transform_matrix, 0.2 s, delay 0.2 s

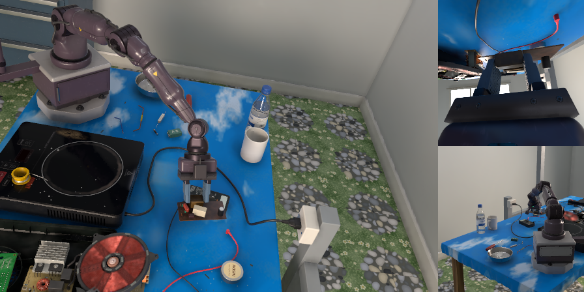R 650 5 829, 49 -30 -82, 53 85 0, 40. Camera 1134 -547 1644, -48 59 -65, 67 73 17
matrix: -0.695 0.528 0.487 0.650 0.432 0.849 -0.305 0.005 -0.575 -0.002 -0.818 0.829; gripper: 0.040

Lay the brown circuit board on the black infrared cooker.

matrix: -0.672 0.572 0.471 0.642 0.467 0.820 -0.330 0.004 -0.575 -0.002 -0.818 0.846; gripper: 0.034
